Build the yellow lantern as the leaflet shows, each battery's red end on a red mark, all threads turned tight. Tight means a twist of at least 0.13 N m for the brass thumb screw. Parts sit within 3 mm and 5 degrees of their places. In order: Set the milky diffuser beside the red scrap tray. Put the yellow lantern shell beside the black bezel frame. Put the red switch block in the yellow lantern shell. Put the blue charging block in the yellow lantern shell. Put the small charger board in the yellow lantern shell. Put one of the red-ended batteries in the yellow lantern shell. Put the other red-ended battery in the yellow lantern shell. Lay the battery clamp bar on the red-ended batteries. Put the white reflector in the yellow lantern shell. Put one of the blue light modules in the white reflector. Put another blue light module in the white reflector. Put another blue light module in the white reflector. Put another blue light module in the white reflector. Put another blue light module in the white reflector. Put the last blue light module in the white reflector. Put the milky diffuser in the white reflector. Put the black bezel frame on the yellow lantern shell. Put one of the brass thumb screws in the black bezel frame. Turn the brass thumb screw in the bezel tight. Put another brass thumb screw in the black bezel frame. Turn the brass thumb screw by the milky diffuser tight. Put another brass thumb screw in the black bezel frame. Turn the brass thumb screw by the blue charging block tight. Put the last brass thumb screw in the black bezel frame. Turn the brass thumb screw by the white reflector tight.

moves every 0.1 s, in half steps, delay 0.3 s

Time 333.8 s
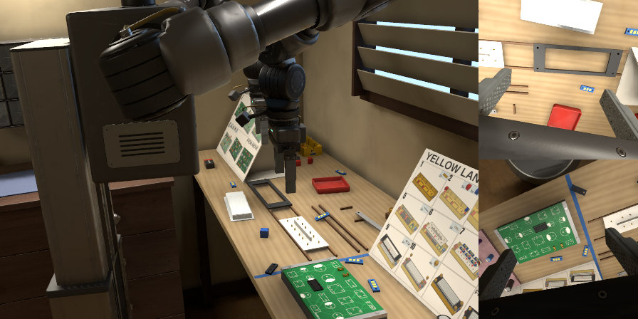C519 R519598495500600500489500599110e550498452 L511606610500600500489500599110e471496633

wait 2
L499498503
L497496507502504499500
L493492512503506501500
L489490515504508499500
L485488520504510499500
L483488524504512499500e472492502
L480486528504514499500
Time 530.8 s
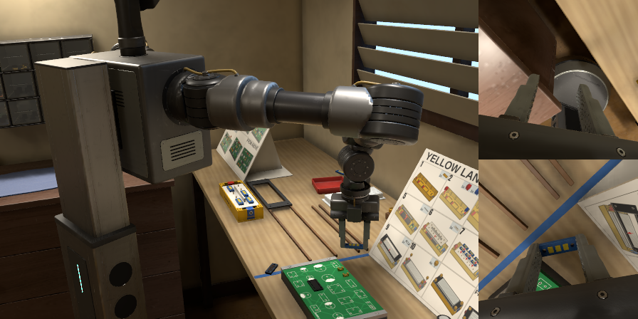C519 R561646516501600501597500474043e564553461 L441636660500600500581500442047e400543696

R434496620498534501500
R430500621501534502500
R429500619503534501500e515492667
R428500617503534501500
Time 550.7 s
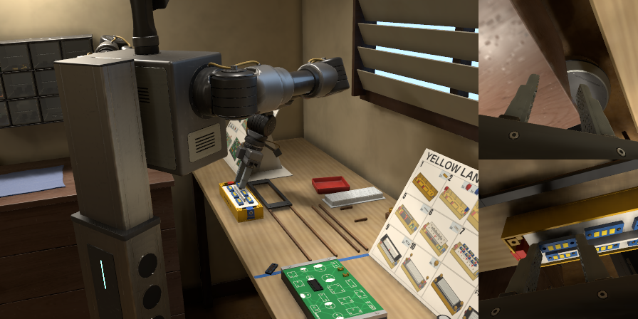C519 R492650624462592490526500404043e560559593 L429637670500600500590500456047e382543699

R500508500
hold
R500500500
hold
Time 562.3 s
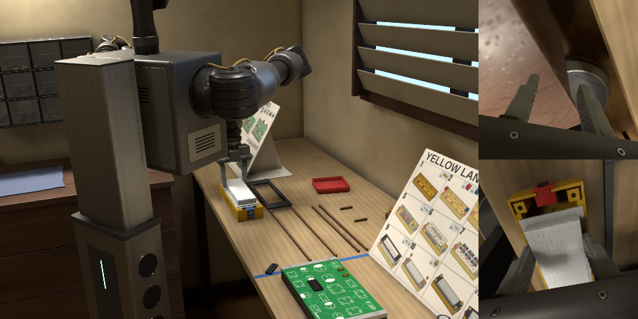C519 R488649623503599488596501527057e535551610 L429637670500600500590500456047e382543699

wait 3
R500502500
hold
hold
R500502500
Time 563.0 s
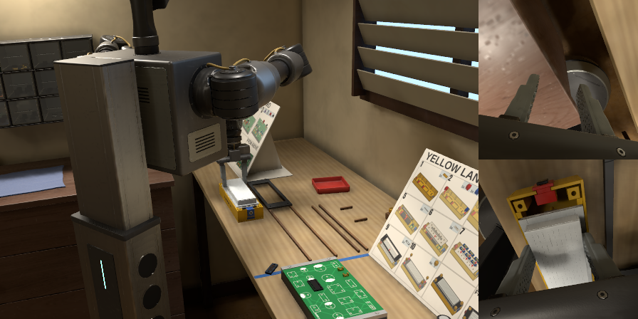C519 R488649623503599488596501527057e535551610 L429637670500600500590500456047e382543699

R500504500
R500506500
R500506500
R500506500
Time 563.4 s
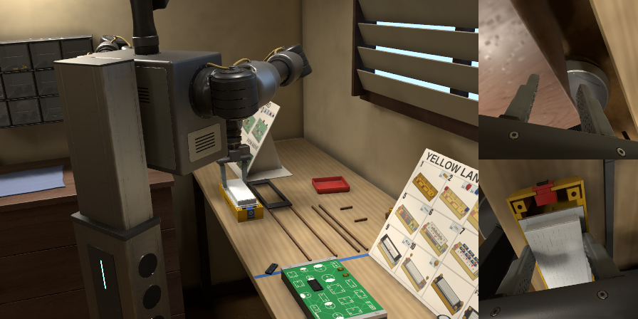C519 R488650623503599488596501527057e535552610 L429637670500600500590500456047e382543699

R500500500500500500500
R500500500501500502500
hold
hold
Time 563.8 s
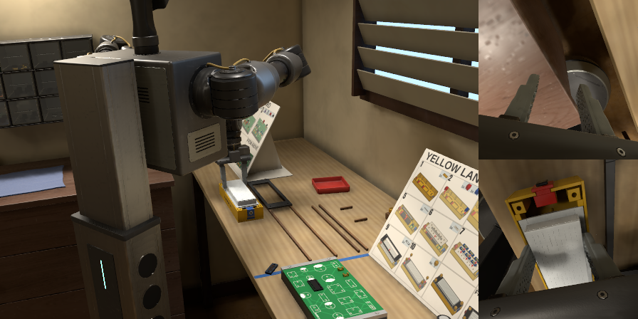C519 R488650623504599487596500527057e534552611 L429637670500600500590500456047e382543699

hold
hold
R500500500501500502511
hold
hold
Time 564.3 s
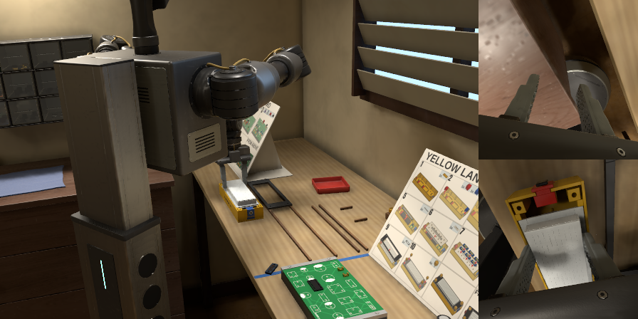C519 R488650623503599487596501527057e535552611 L429637670500600500590500456047e382543699

hold
hold
hold
R502476499
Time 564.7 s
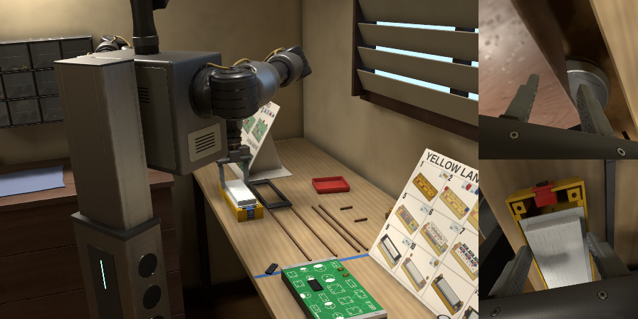C519 R488650623502599487596501527068e535552610 L429637670500600500590500456047e382543699

R508452497503498501507
R538442491506500501500
R572452482508500502509
R607474475512502504500
R620494473515500504505
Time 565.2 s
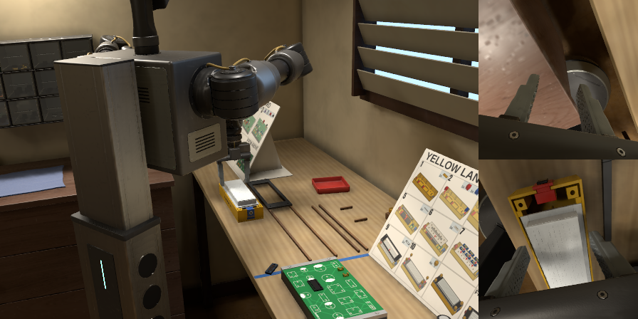C519 R489645623502599488596501527075e538547609 L429637670500600500590500456047e382543699

R612518472514500503500
R591532477510500500500
R554538487506502501500
R525536495
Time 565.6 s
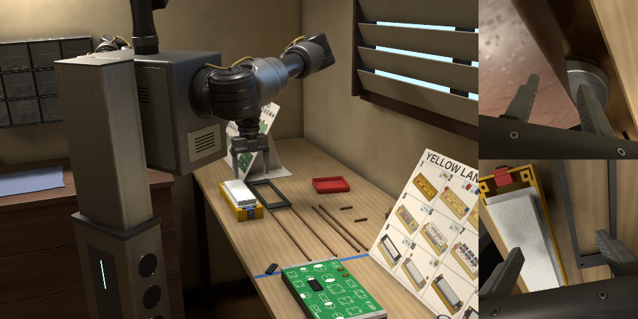C519 R505640619500600495596501527089e553543598 L429637670500600500590500456047e382543699

R507524500
hold
R500502500
hold
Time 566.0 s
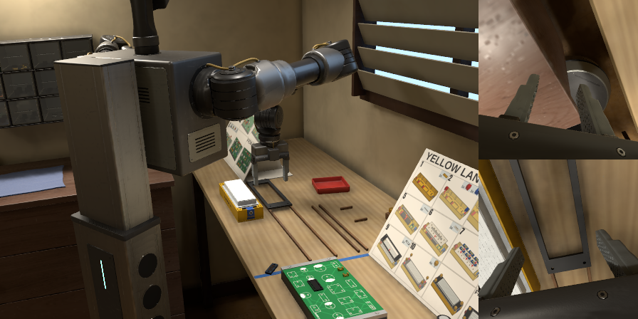C519 R518646616499600500597500526089e564548589 L429636670500600500590500456047e382543699

hold
R500518500
R500536500e495524506
R502550499e493534507
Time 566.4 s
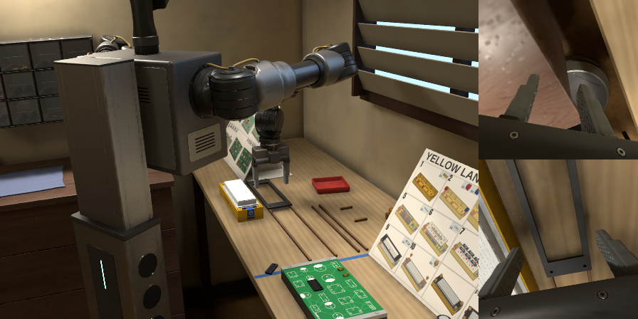C519 R518648616500600500597500526089e564550589 L429637670500600500590500456047e382543699

R502548499
R500538500
R499526498
R498512501502498499500
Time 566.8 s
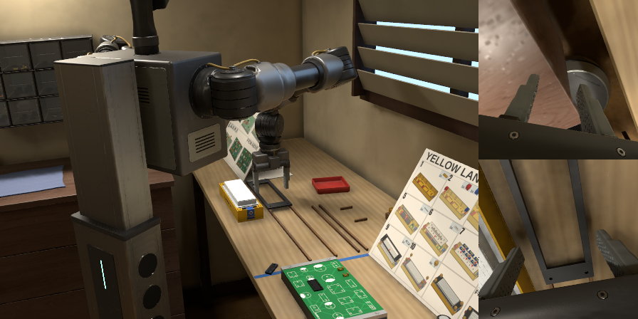C519 R518655616500600500597500526089e563555590 L429637670500600500590500456047e382543699

R500504500
hold
hold
R500500500500500500460
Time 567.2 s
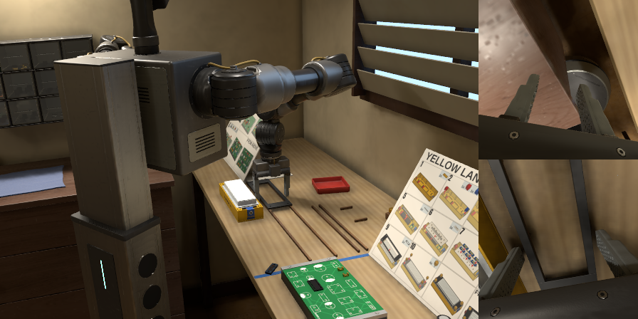C519 R518659616500600500596500527089e563558590 L429637670500600500590500456047e382543699

R500500500500500500460
R500500500500500500460
R500500500500500500490
R500500500500500500490
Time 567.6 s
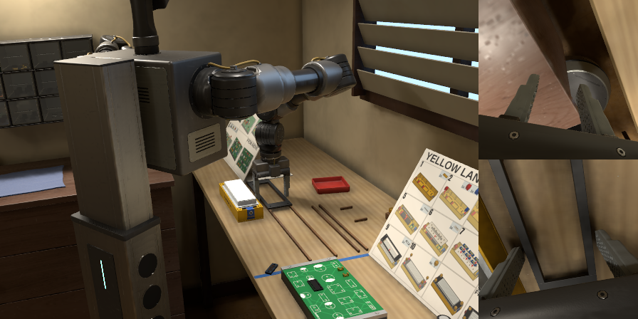C519 R518659616500600500596500527080e563558590 L429637670500600500590500456047e382543699

R500500500500500500490
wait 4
R500470500
R499440498
R490410492
R474400479
R437412458
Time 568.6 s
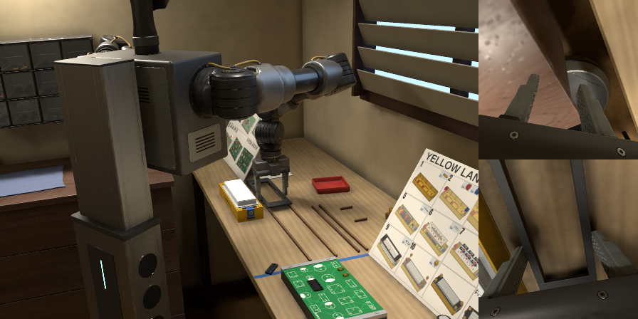C519 R518656616500600500596500527079e563557590 L429637670500600500590500456047e382543699

R408438437e451450541
R393470425e434474560
R402490431e426494563
R431514453e448518548
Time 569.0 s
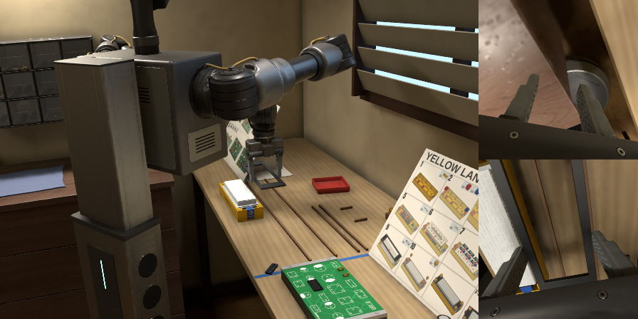C519 R508639609500600501596500527079e560542592 L430637670500600500590500456047e382543699

R466530475498500501500e470532528
R493528493e494526509
hold
hold
